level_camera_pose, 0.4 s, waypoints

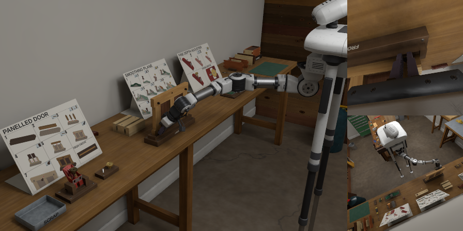R -68 868 1751, -48 82 32, -56 0 -83, 10. Base. Camera 931, 0 41 91, 100 0 0
R483717688452582532444500417010 B500500500

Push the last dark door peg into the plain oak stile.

R483717688452581533444500417000
